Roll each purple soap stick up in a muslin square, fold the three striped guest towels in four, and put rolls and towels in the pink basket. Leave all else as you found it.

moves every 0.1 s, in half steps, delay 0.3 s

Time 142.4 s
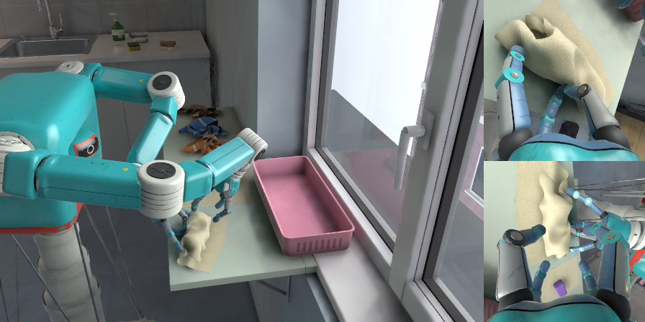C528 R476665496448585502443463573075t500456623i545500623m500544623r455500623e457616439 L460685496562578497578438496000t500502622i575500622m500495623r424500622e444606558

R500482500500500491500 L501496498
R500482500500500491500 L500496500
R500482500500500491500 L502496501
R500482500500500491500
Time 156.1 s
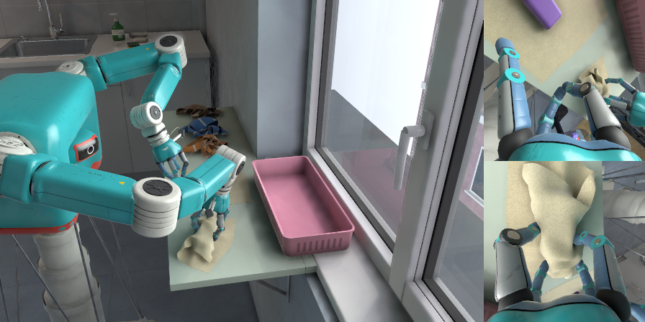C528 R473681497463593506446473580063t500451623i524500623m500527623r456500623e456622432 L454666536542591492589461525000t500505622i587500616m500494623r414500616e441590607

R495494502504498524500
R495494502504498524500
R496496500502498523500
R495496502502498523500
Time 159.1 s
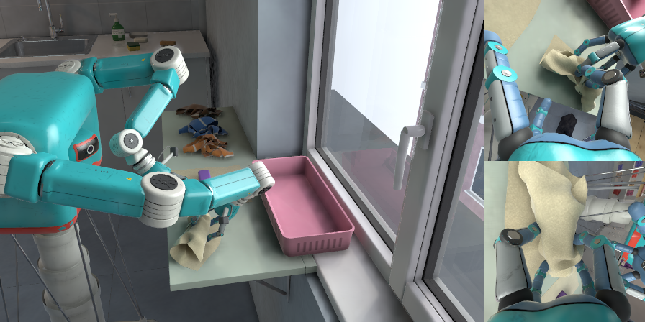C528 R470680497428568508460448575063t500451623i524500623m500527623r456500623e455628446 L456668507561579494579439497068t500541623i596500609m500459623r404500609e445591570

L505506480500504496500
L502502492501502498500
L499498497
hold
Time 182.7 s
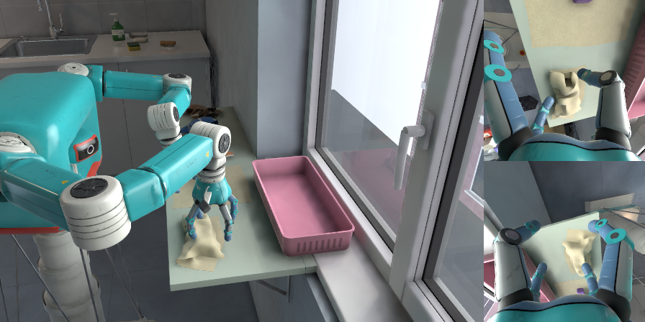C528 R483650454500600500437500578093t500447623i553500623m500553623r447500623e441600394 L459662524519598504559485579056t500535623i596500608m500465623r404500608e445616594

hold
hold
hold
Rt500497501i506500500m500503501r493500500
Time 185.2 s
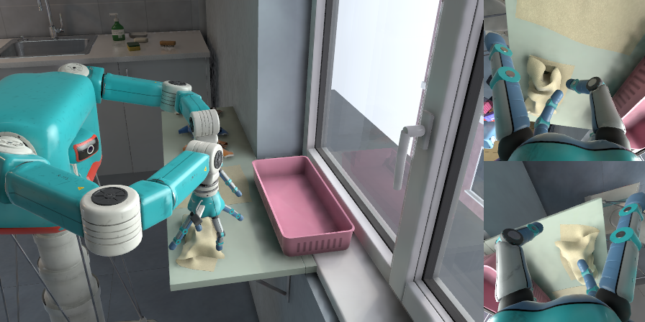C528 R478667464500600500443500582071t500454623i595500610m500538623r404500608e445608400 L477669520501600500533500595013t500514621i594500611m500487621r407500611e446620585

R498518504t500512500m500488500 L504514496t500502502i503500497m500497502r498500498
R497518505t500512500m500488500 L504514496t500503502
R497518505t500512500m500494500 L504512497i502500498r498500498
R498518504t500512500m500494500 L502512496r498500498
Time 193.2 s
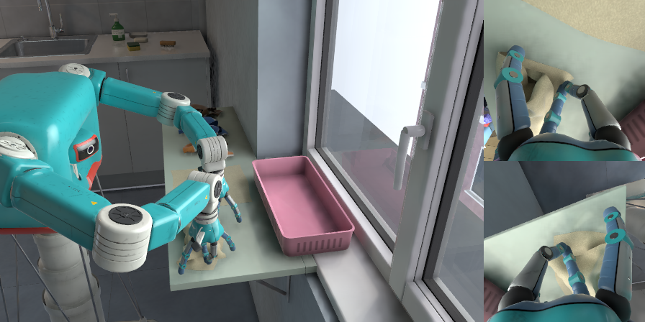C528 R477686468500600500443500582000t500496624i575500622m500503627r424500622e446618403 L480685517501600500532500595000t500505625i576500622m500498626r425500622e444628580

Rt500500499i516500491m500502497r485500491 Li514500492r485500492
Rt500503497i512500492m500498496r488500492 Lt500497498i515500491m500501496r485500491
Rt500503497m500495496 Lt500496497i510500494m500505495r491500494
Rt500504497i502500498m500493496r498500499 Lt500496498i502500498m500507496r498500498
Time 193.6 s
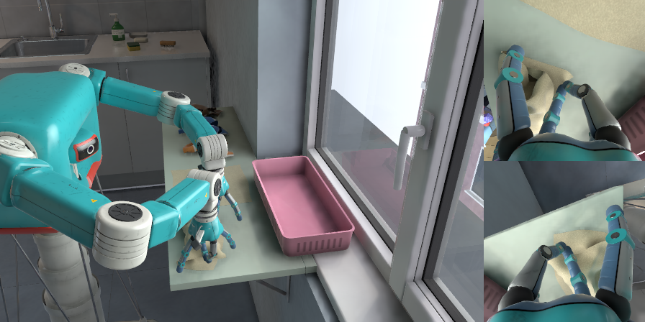C528 R477686468500600500443500582000t500494624i581500620m500504626r419500619e446618403 L480685517500600500532499595000t500506625i577500621m500496626r423500621e444627580

Ri499500500r501500501 Li499500501m500506496r501500501
R498490499500494500500t500494501i499500500m500503500r501500501 L496490503t500502500i500500499m500500499r501500500
R498482499500488500500t500475503i503500498m500524502r498500498 L497482505500502500500t500514501i504500497m500487500r496500497
R500474500500482500500t500463501i505500497m500535501r495500496 L497472510t500519500i505500496m500478500r494500495
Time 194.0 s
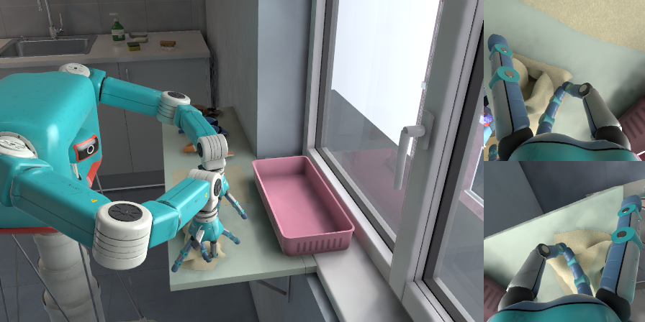C528 R477686468500600500443500582000t500496622i592500612m500505624r408500612e446618403 L480685517500600500532499595000t500504623i590500613m500495624r410500613e444627580

R500468500500476500500t500465499i504500497m500537499 L496468512500502500500t500521500i504500497m500479500
R497464501500474500500t500479498i502500498m500525498 L496466513500502500500i503500497r496500497
R497466501500474500500i502500498m500513498r499500499 L495466515500504500500t500507500i502500498
R497470505500472500500 L494468517t500502500i502500498
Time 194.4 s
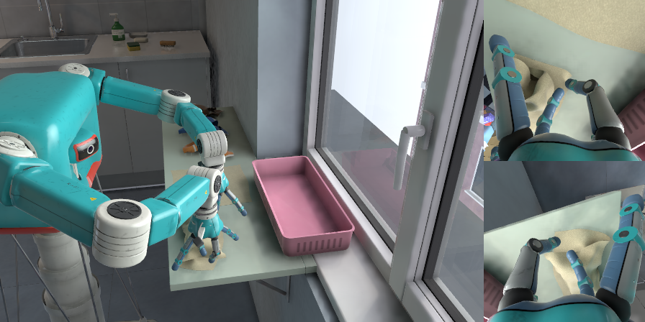C528 R477682468500600500435500576044t500469625i595500610m500527625r406500610e447615403 L480681519501600500533500594022t500518623i593500611m500483623r406500611e445625582

R496472512500472500500 L491470518500504500500m500499500
R492478521500470500500i503500497r499500499 L488474523500506500500t500499500
R490484529500468500500t500501500m500499500r498500498 L484478528500506500500m500501500
R490490538500466500500m500499500 L479484532500508500500
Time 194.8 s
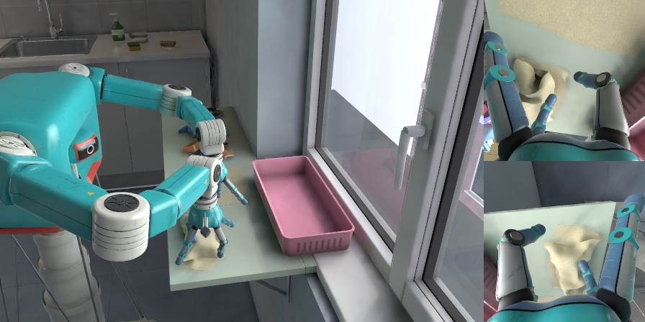C528 R477675469500600500420500560076t500455623i594500610m500545623r405500610e447612403 L478674522501600500535500594042t500528623i595500609m500472623r403500608e445622587

R489494539500466500500i502500498 L479486534500508500500
R488494541500466500500 L479484534499508502500
R488492541500466500500 L479484534499508502500
R488492541500468500500 L479486534502508501500
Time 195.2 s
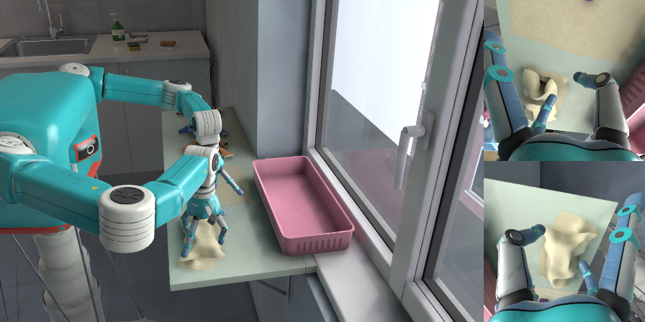C528 R475672476500600500408500538076t500455623i594500610m500544623r405500610e450611409 L475670529501600500540500592041t500527623i596500609m500473623r404500608e444621595

R488494541500468500500 L479486534502508501500
R488494541501466498500 L479486534500508500500
R489494539501466498500 L479486534500508500500
R491494531500474500500e509492527 L482486527500506500500
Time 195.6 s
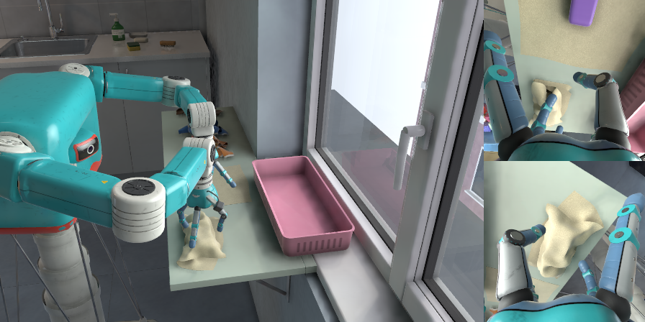C528 R473671485500600500401500514075t500456623i594500610m500544623r405500610e453612416 L471667536500600500546500589041t500527623i596500609m500473623r404500608e443620604

R494496521500482500500 L488490519500504500500
R496496512500490500500 L493494510
hold
hold
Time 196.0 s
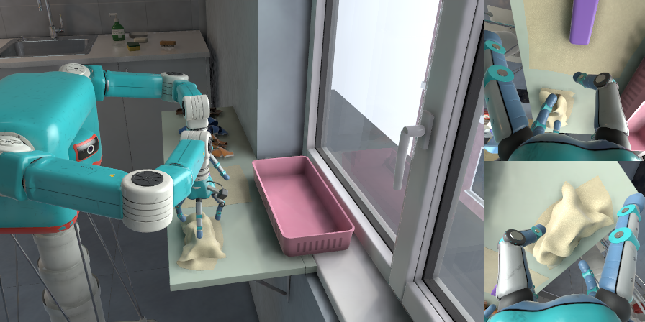C528 R471671493500600500400500491075t500456623i594500611m500544623r405500610e455611423 L467665543501600500550500586041t500527623i596500609m500473623r404500608e440619610

R499506497500496500500
R501516494500490500500
R503524490500484500500
R505530489500480500500
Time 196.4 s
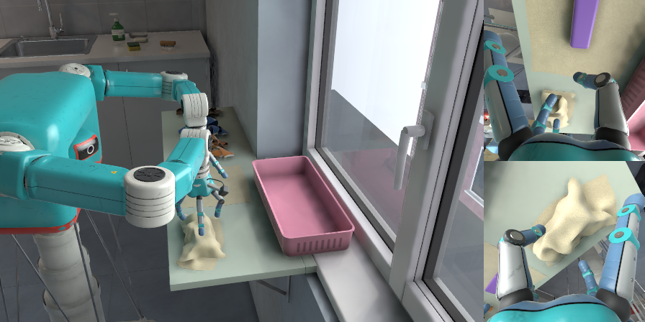C528 R471671494500600500401500488075t500456623i594500611m500544623r405500610e455611423 L466665544501600500551500586041t500527623i596500609m500473623r404500608e440619611

R504530493500482500500
R500526496500488500500
R499522497
R500520500501498498500
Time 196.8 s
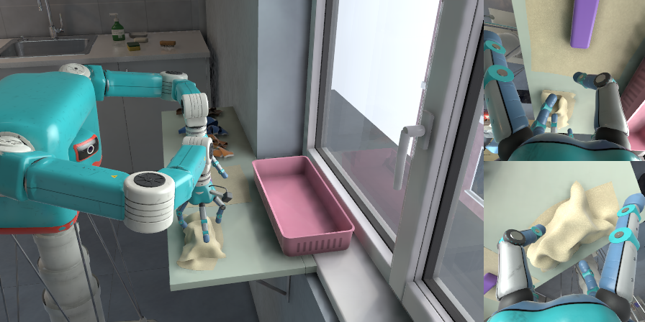C528 R472677492500600500403500475075t500456623i594500611m500544623r405500610e455614422 L466665544501600500551500586041t500527623i596500609m500473623r404500608e440619610

R500520500
R498520499
R498516499
R497508501
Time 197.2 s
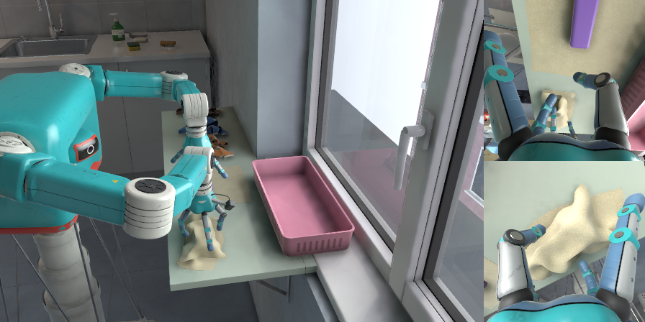C528 R472683491500600500404500471075t500456623i594500611m500544623r405500610e454617422 L467665544501600500551500586041t500527623i596500609m500473623r404500608e440619610

R497502501
hold
hold
Rt500504500m500496500r499500499
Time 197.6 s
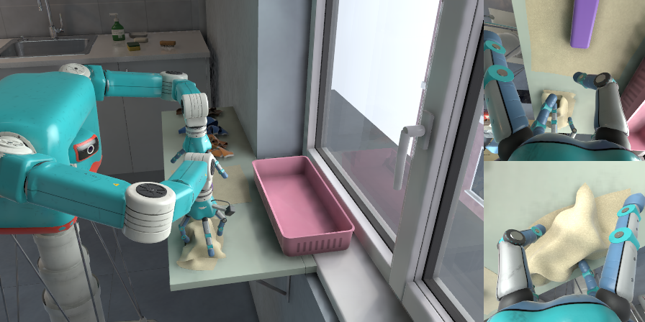C528 R472686491500600500404500471075t500456623i594500611m500544623r405500610e454619422 L467665543501600500551500586041t500527623i596500609m500473623r404500608e440619610

Rt500505500m500495500
Rt500505500m500495500
Rt500505500m500495500
Rt500505500m500495500r498500498
Rt500505500m500495500
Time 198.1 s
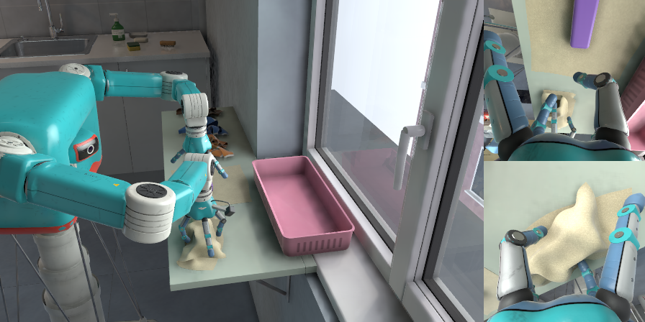C528 R472686491500600500404500471067t500460623i594500611m500541623r406500610e454619422 L466665543501600500551500586041t500527623i596500609m500473623r404500608e440619610

Rt500505500m500495500
Rt500505500m500495500
Rt500506500m500495500
Rt500506500m500495500
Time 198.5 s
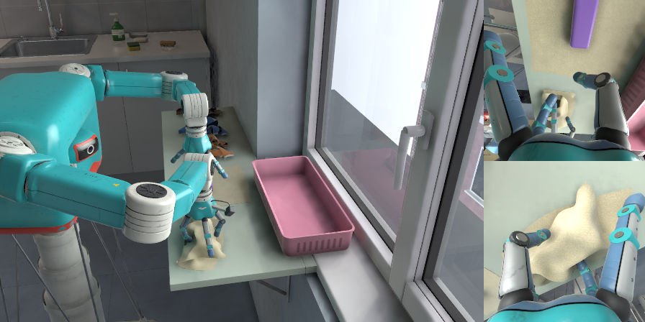C528 R472686491500600500404500471057t500465623i594500611m500536623r406500610e454619422 L466665544501600500551500586041t500527623i596500609m500473623r404500608e440619610

Rt500506500m500495500
Rt500506500m500495500
Rt500506500m500495500
Rt500506500m500494500
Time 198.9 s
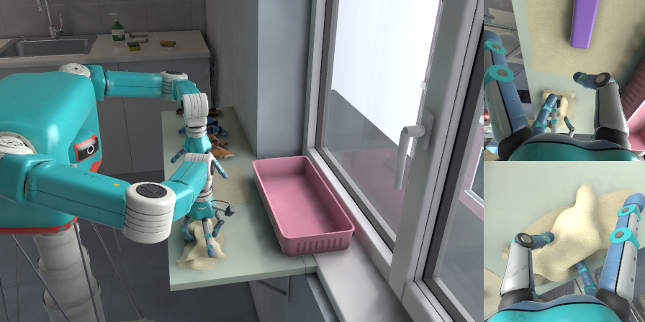C528 R472686491500600500404500471044t500472623i594500611m500530623r406500610e454619422 L467665544501600500551500586041t500527623i596500609m500473623r404500608e440619610

Rt500507499
Rt500502499m500493499
Rt500507497i502500498m500491497
Rt500513494i499500500m500481492r501500500
Rt500520491i497500502m500473487r503500502
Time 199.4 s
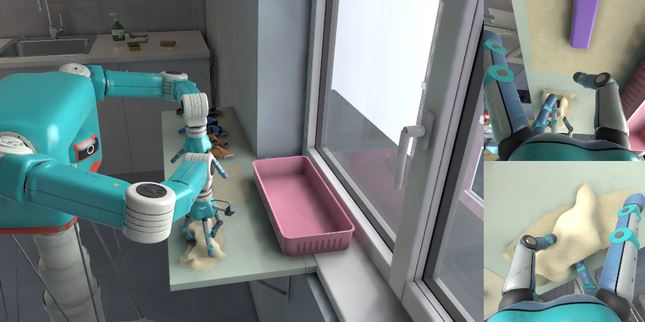C528 R472686491500600500404500471040t500475624i594500610m500529625r406500610e454619422 L466665544501600500551500586041t500527623i596500609m500473623r404500608e440619610

Rt500507497i502500498m500488496r498500498
Rt500513495i502500498m500479492r498500499
Rt500519491i501500499m500470486r499500500
Ri498500502r503500502
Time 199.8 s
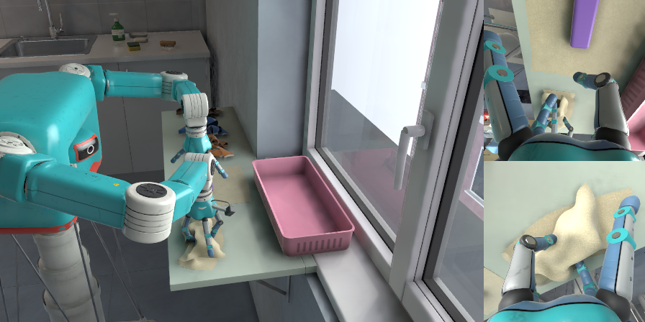C528 R472686491501600500404501471039t500476623i590500614m500529624r410500614e454619422 L467665544500600500551500586041t500527623i596500609m500473623r404500608e440619610

Ri497500502r506500504
Ri497500502m500471486r505500504
hold
Ri496500502r501500501
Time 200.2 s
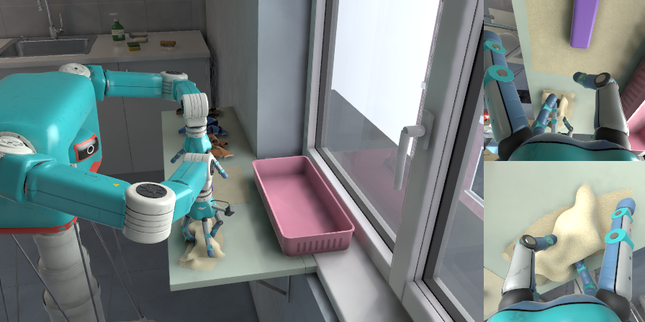C528 R472686491501600500404501471039t500476623i588500616m500528624r412500616e454619422 L466665544501600500551500586041t500527623i596500609m500473623r404500608e440619610

Ri496500502
Ri496500502
Ri495500503
R500492500i495500503
R502486501
R504476502
R506468501i499500500
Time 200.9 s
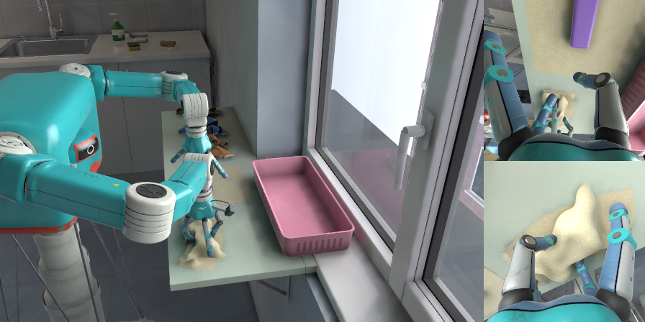C528 R472686491500600500404500471039t500476623i580500620m500528624r414500617e454619422 L467665543501600500551500586041t500527623i596500609m500473623r404500608e440619610

R506464501
R506466501
R508464502500502500500i498500501
R514458503500504500500
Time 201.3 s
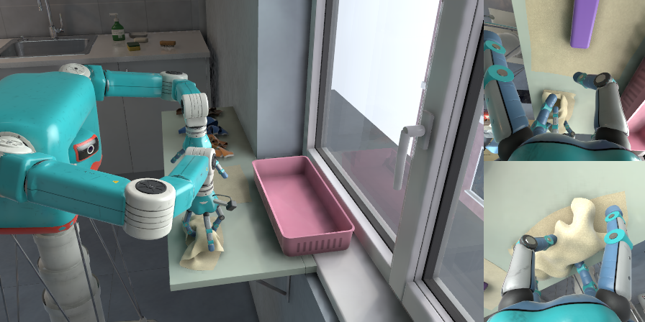C528 R474680491500600500404500471038t500477623i577500621m500528624r415500617e455616422 L467665543500600500551500586041t500527623i596500609m500473623r404500608e440619610

R521456504500506500500
R525454504500506500500i499500500
R524452505500508500500
R524452505500508500500
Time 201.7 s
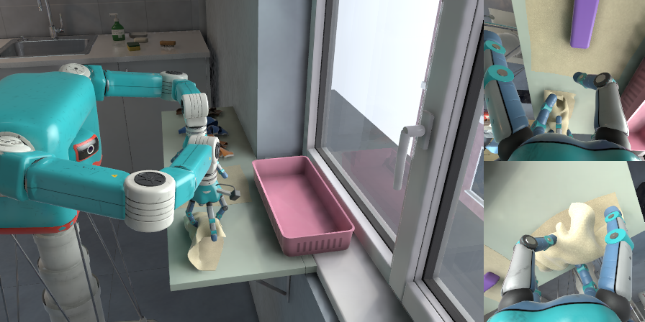C528 R477672492500600500403500474038t500476623i576500622m500528624r415500617e455612423 L467665544501600500551500586041t500527623i596500609m500473623r404500608e440619610

R526452506500508500500
R524452505500508500500
R521460504500506500500
R514470503501504498500
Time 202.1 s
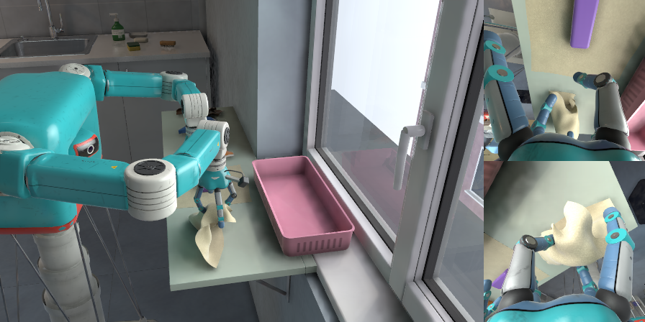C528 R483662493500600500402500480038t500476623i575500622m500528624r415500617e456607426 L467665543501600500551500586041t500527623i596500609m500473623r404500608e440619610

R508482502
R503490499500502500500
hold
hold
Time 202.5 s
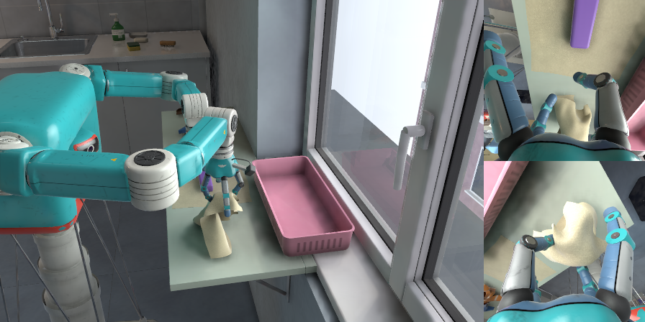C528 R487656494500600500401500483038t500476623i575500622m500528624r415500617e457604427 L467665544501600500551500586041t500527623i596500609m500473623r404500608e440619610

hold
hold
hold
hold
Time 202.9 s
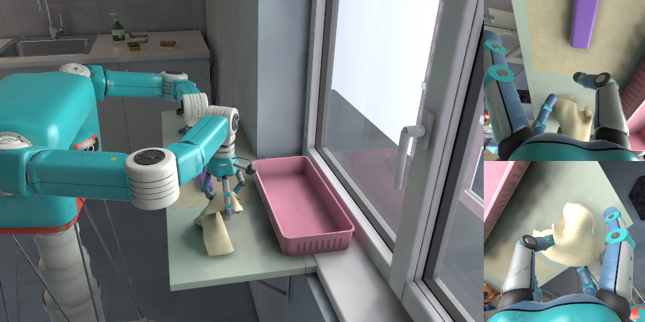C528 R487656494500600500401500484038t500476623i575500622m500528624r415500617e457604428 L467665544500600500551500586041t500527623i596500609m500473623r404500608e440619610

hold
hold
hold
hold
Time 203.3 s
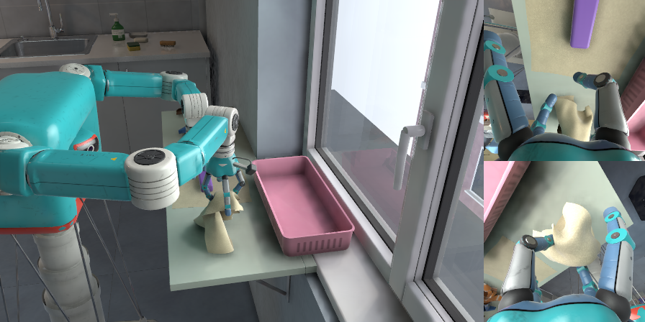C528 R487656494500600500401500484038t500476623i575500622m500528624r415500617e457604428 L467665544500600500551500586041t500527623i596500609m500473623r404500608e440619610

hold
hold
hold
hold
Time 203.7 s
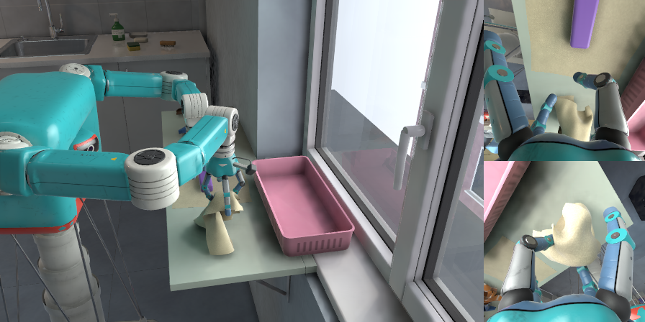C528 R487656494500600500401500484038t500476623i575500622m500528624r415500617e457604428 L467665544500600500551500586041t500527623i596500609m500473623r404500608e440619610

hold
hold
hold
hold
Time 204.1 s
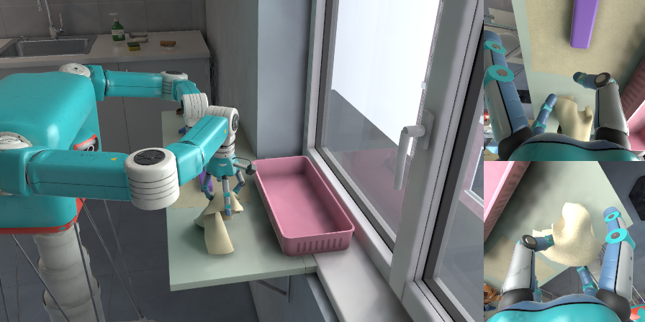C528 R487656494500600500401500484038t500476623i575500622m500528624r415500617e457604428 L467665544500600500551500586041t500527623i596500609m500473623r404500608e440619610

hold
hold
R491506500
R482514500e500502496
R474524498
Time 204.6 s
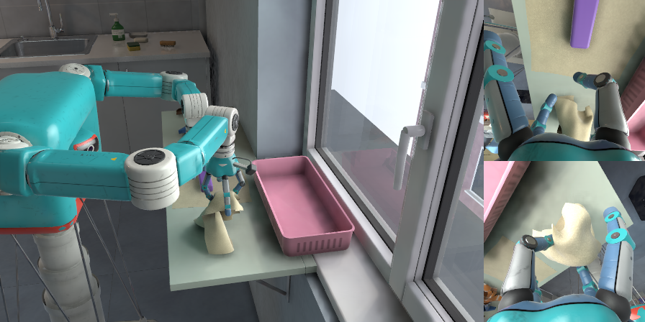C528 R487656494500600500401500484038t500476623i575500622m500528624r415500617e457604428 L467665544500600500551500586041t500527623i596500609m500473623r404500608e440619610

R470528501
R469532500
R467532499
R469532500
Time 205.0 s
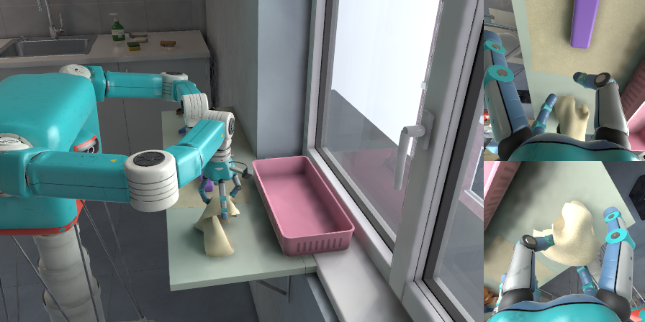C528 R483661494500600500401500484038t500476623i575500622m500528624r415500617e456606426 L467665543500600500551500586041t500527623i596500609m500473623r404500608e440619610

R469532500
R470532501
R473530500
R472530502
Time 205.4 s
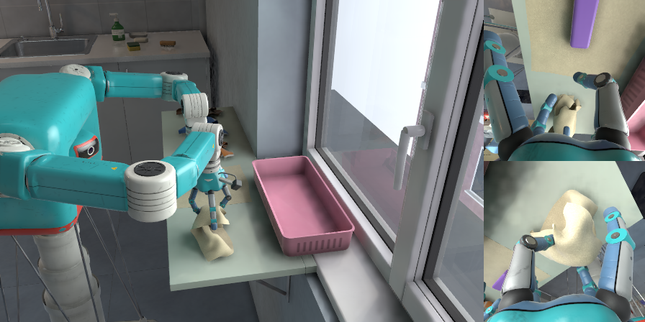C528 R476669494500600500401500484038t500476623i575500622m500528624r415500617e456610424 L467665543501600500551500586041t500527623i596500609m500473623r404500608e440619610

R472530502
R475530501
R479528501
R486526502
